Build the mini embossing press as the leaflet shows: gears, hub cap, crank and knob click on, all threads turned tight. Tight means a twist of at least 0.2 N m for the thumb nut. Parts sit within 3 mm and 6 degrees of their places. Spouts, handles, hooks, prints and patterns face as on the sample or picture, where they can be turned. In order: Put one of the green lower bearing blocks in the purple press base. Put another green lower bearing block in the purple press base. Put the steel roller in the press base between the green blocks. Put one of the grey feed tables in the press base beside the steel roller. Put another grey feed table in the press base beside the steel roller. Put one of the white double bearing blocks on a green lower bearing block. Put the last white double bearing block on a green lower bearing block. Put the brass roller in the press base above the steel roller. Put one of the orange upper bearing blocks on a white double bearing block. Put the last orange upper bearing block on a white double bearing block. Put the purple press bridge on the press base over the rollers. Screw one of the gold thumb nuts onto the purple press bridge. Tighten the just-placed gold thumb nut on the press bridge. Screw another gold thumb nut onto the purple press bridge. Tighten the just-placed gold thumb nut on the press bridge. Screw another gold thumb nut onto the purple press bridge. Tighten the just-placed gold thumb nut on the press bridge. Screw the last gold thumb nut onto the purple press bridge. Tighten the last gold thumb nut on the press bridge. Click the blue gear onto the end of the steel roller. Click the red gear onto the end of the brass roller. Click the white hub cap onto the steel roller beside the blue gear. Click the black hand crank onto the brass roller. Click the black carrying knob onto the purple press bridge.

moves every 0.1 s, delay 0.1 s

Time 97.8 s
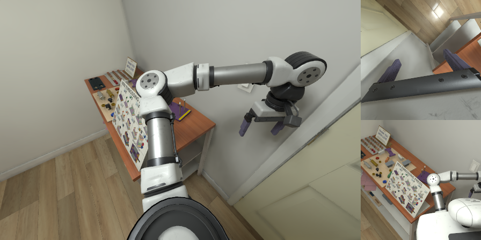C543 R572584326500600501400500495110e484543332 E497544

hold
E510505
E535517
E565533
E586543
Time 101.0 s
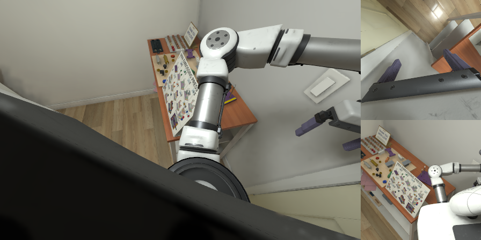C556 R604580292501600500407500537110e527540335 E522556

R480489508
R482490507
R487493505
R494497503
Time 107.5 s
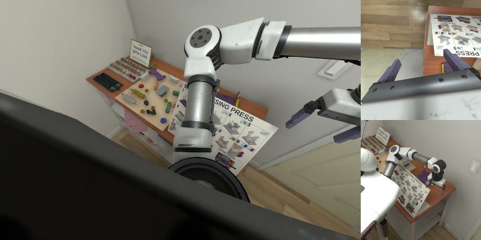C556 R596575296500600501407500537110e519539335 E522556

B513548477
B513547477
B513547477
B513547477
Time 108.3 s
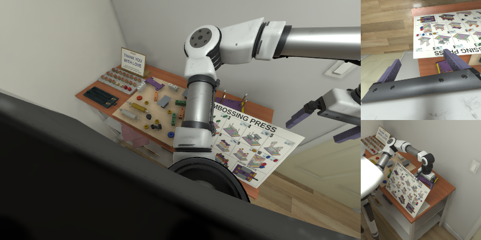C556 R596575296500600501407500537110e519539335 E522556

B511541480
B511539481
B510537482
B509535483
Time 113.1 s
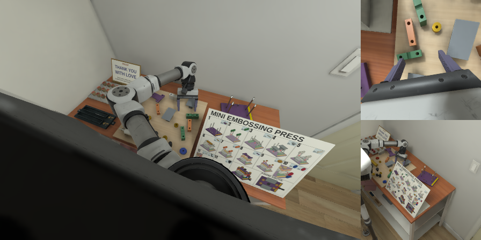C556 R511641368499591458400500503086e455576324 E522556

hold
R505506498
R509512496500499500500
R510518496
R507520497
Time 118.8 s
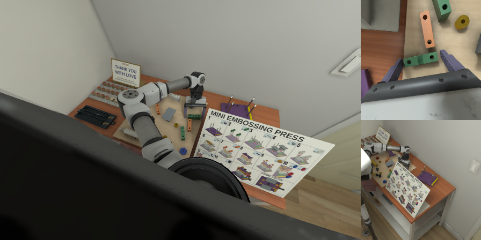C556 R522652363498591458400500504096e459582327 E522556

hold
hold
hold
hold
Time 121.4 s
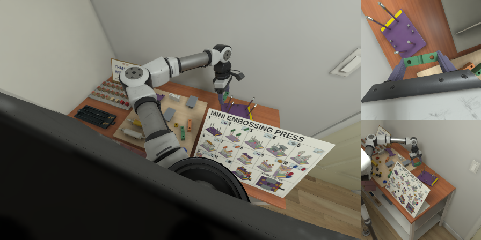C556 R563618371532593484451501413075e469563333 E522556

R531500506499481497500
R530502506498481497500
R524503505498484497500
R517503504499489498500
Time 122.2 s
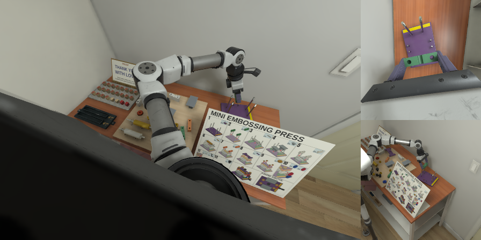C556 R580618375542591495487500401075e477562336 E522556

hold
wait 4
R496501502
R493503504500499499500
R491504505
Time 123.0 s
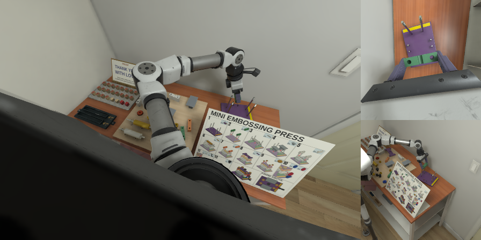C556 R579619375542591495487500401075e476562336 E522556

R493503504
R496502503501500500500
R498501502
hold
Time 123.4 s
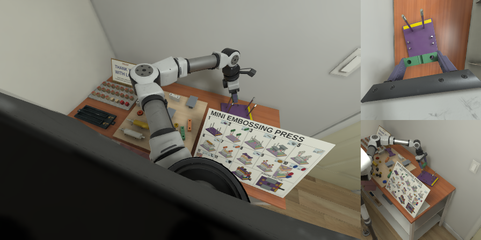C556 R577620377542590496488501401075e474563335 E522556

hold
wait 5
R500502500
R500504500
R500505500
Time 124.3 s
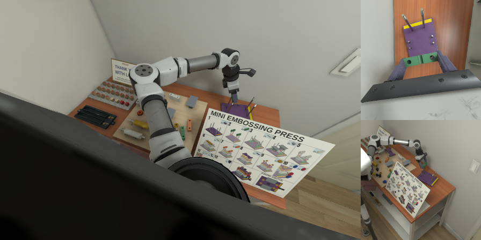C556 R577620377542590496488501401075e474563335 E522556

R500505500
R499506499
R499507499
R500508500500499500500
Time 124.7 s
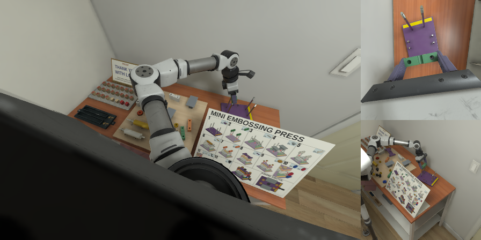C556 R577623377542590496488501401075e474564335 E522556

R500509500
R500510500
R500509500
R500505500
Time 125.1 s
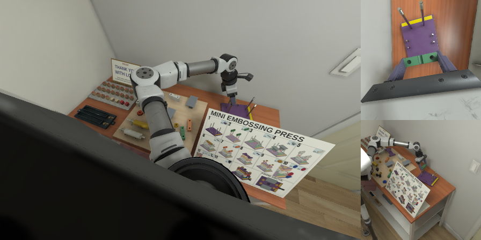C556 R577626377542590496489501401075e474566335 E522556

hold
hold
R500507500
R500515500
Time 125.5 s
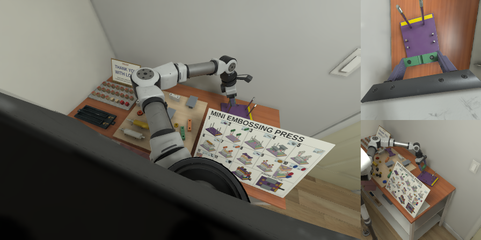C556 R577628377542590496489501401075e474567335 E522556

R500524500
R500529500
R500532500
R500532499
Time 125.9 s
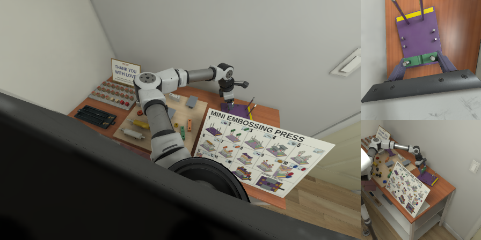C556 R577638377542590496489501401075e474571336 E522556

R500527499
R501521499
R500515500
R500510500
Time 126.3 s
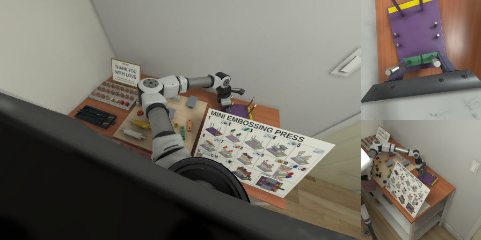C556 R577649377542590496489501401075e475577336 E522556

hold
R500501500
hold
hold
R500500500500500500510
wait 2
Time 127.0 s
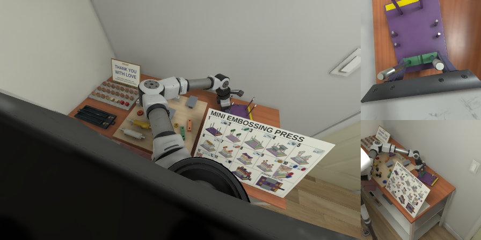C556 R577650377543590496489501401075e476578336 E522556

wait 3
R500500500
hold
hold
R500492500
R500484500
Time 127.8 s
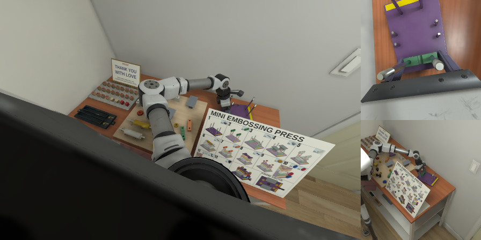C556 R577650377543590496489501401085e476578336 E522556

R500474500
R500469499
R500466500
R500466500
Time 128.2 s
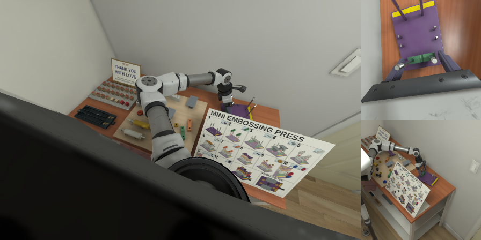C556 R577641377543590496489501401085e475573336 E522556

R500466500
R498467500500500500511
R491471502
R481476504
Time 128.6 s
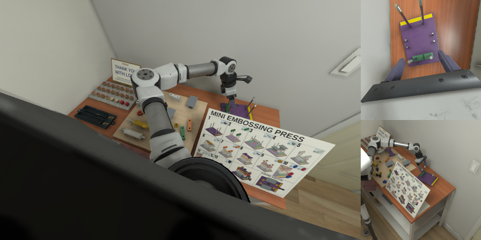C556 R577627377543590496489501401085e474566335 E522556

R467484505500499500500
R454492504499498500500
R446497500499497500500
R445499495500497500500
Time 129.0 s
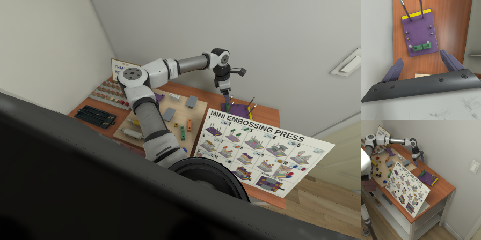C556 R564620378542590497490501400096e464563330 E522556

R446501490500497500500
R447503487499497500500
R449504481499497500500
R452505475500497500500
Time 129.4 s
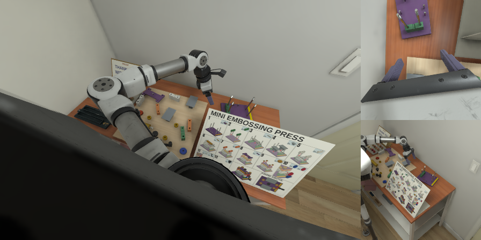C556 R542620375543590499495501400096e448564318 E522556

R456506469500497501500
R459507465499497501500
R463509461499497500500
R467512458499496500500
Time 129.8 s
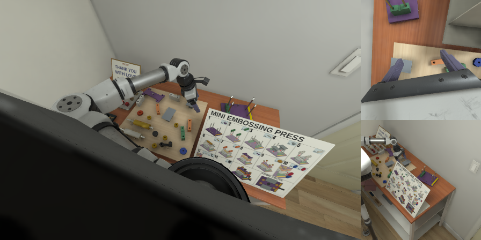C556 R523623362542591501499501400096e433564301 E522556

R471518458499497500500
R474523460499497500500
R479528464
R484530470500498500500
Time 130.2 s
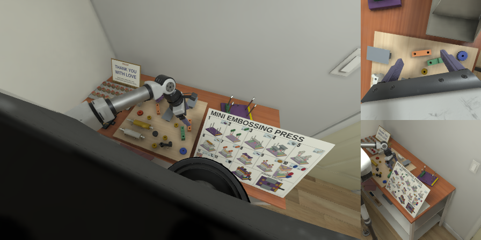C556 R510630345543590502504500400096e423567281 E522556

R491525479500498500500
R495518487
R498509494
R499504498
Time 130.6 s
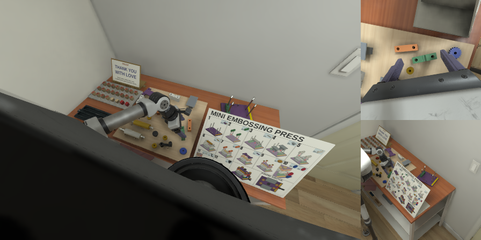C556 R506640336543590503507500400096e420571270 E522556

hold
hold
hold
R500507500
R500515499500499501500
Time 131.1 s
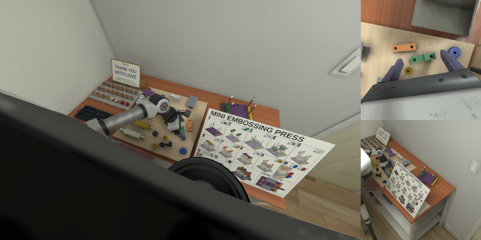C556 R506641335542590503507500400096e420571270 E522556

R500520498
R500521498
R499519499
R500515500
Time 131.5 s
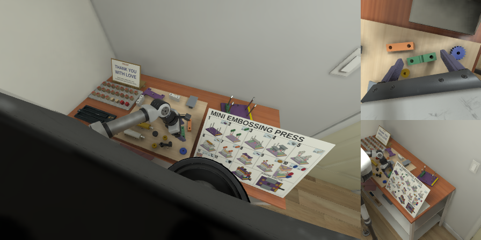C556 R506648335542591503508500400096e420574270 E522556

R500509500
hold
hold
R500500500500500500466
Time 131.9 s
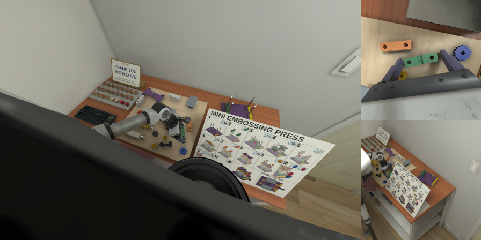C556 R506652335542591503508500400096e420576271 E522556

hold
hold
hold
hold
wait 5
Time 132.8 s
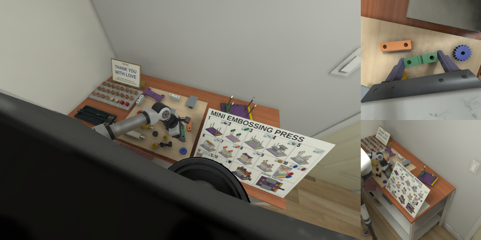C556 R506652335542591503508500400076e420576271 E522556

hold
hold
R500491501
R501481504
R503470514500501500500
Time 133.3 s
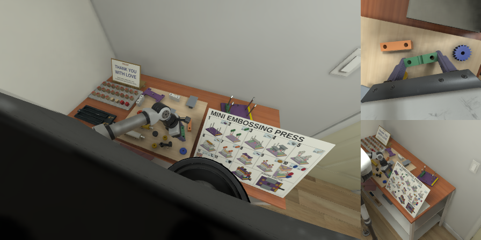C556 R506651335542591503508500400075e420576271 E522556

R506463526
R509458533500502500500
R512457535500502500500
R518458536500502500500
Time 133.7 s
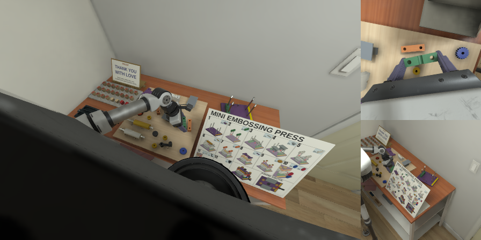C556 R508637344542591503506500400075e422569278 E522556

R525461535500502500500
R534467533500502500500
R540474531501502500500
R547481527501502500500
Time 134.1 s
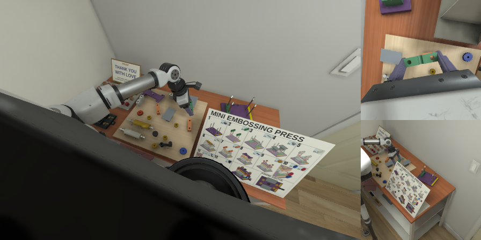C556 R518621358541591501503499400075e429562294 E522556

R551487523500503499500
R555491519500503499500
R555493517501503500500
R556494514
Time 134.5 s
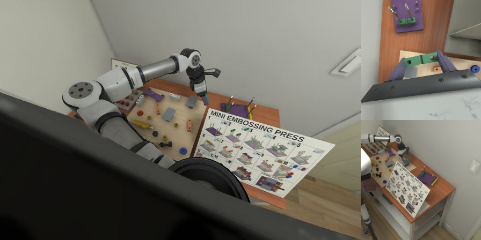C556 R538614368542591499499499400075e443559313 E522556

R557495512501502500500
R558496510500503499500
R558496507500503499500
R558497504501502500500
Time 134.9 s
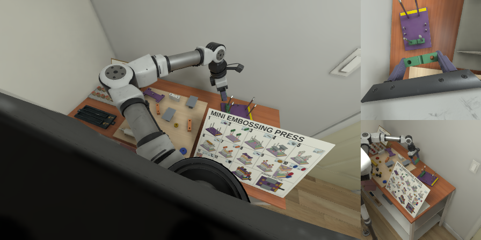C556 R562612373542591498495500400075e461558327 E522556

R558499503501502500500
R558503501501503500500
R557507500
R553512498501502500500
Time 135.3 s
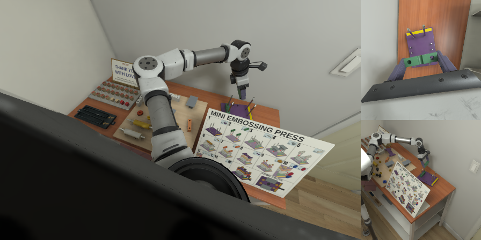C556 R586612375542591497491500400075e481558337 E522556

R547515496500502499500
R534515496500502499500
R520512497
R508506498
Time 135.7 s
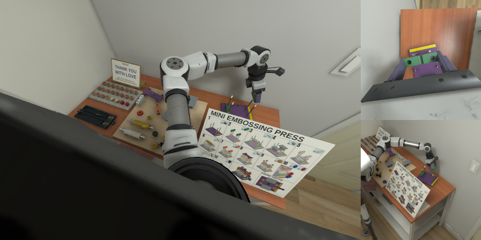C556 R605617374542591495488500401075e498561341 E522556

R503502499
hold
hold
hold
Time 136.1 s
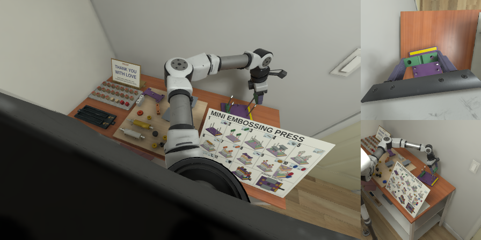C556 R608619373542591496488501401075e500562341 E522556

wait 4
R500504499
R500507499
R500508500
R500505501
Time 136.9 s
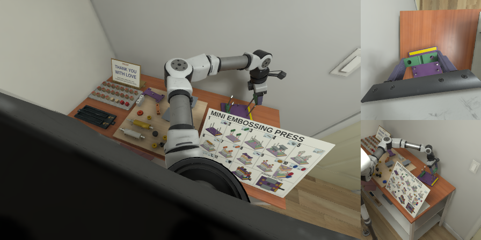C556 R608621373542591496488501401075e500563342 E522556

R500505500
R500506500
R500508499
R500510500
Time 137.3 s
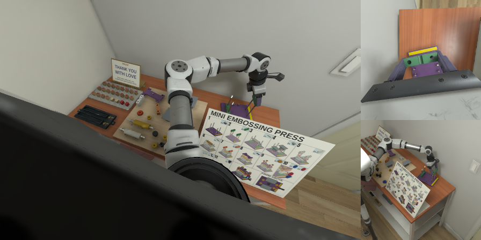C556 R608623373542591496488501401075e500564342 E522556

R500510500
R500509500
R500506500
hold
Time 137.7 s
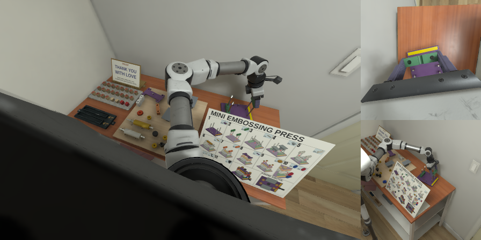C556 R608627373542591496488501401075e500566342 E522556

hold
hold
R500506500
R500515500
R500524499
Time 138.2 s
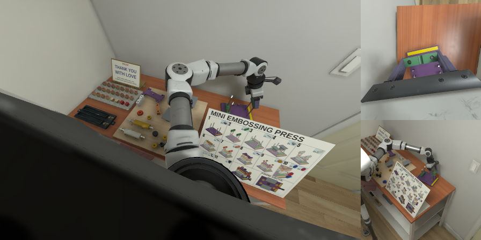C556 R608628373542591496488501401075e500567342 E522556

R500529499
R500532500
R500532500
R500528500
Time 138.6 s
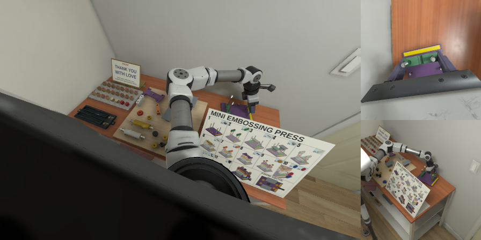C556 R608640373542591496488501401075e501572342 E522556

R500521500
R500514500
R500509499
R500505499
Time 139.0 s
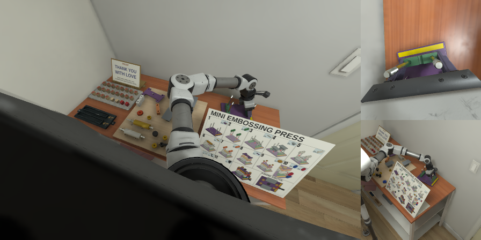C556 R608649373542591496488501401075e502577342 E522556

hold
hold
R500500500500500500510
hold
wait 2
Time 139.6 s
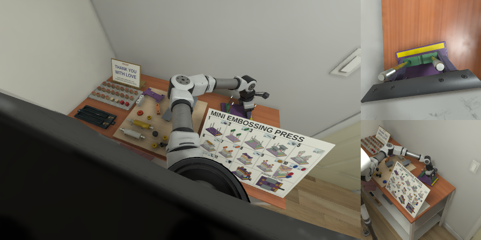C556 R608650373542590496488501401075e502578342 E522556

R500500500
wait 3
R500492500
R500483500
R500473500
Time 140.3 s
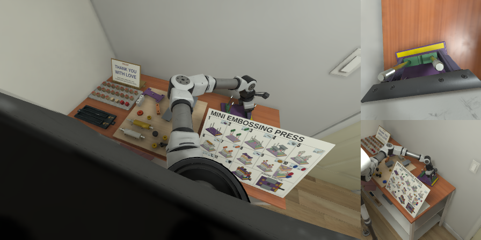C556 R608649373542591496488501401085e502578342 E522556

R500468500
R500465500
R500465500
R500466500
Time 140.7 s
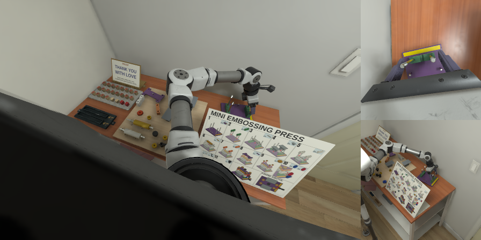C556 R608637373542591496488501401085e501571342 E522556

R498466501500500500467
R490471503500500501500
R478476506
R462485505500501502500e470487494
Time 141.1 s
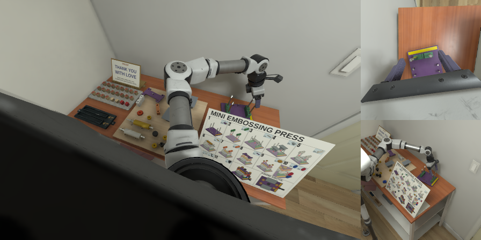C556 R606623373542591496488501401083e499564342 E522556

R450492502500502503500
R443498498501503504500
R442499495501502504500
R443500494501502504500
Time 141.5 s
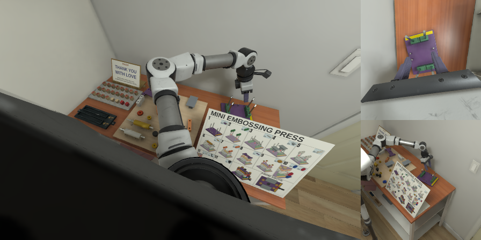C556 R588619374538592496486501401052e484560338 E522556

R443501493501502504500
R443501492501502504500
R443501492501502504500
R443501492500503504500
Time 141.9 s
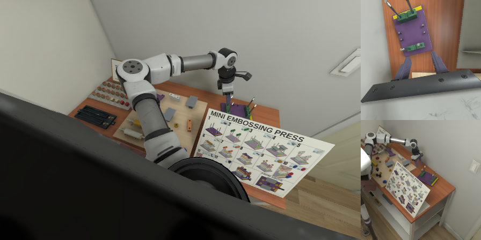C556 R564620371533594497483503401052e466557330 E522556

R443501492500503504500
R443501491501502504500
R443501490501502504500
R443501489501502504500
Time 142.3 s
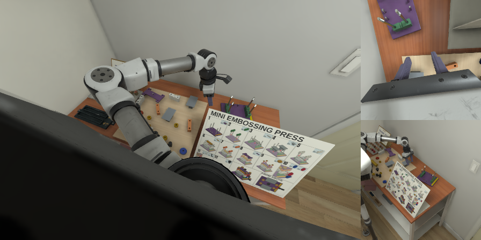C556 R540620367528596497480503402052e450556319 E522556

R444501489501502505500
R444501488500502505500
R444501487500502504500
R444502485500503504500
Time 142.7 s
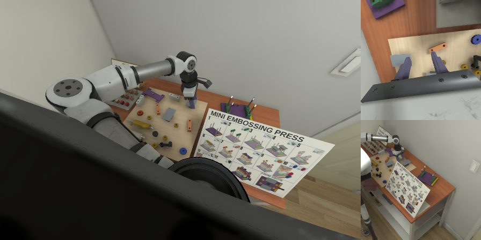C556 R517620363522598498477503403052e437554305 E522556

R444502484501503504500
R445502484501502504500
R445502484501502504500
R445502483500502505500
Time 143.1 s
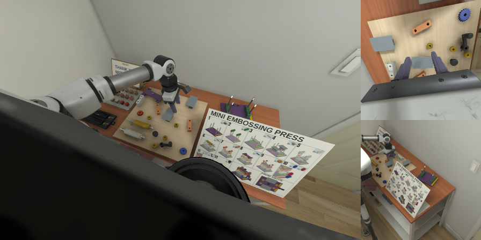C556 R494621356517599498473503404052e428554288 E522556

R444502483500502505500
R445503484500502504500
R445505484501502504500
R446509483501502504500
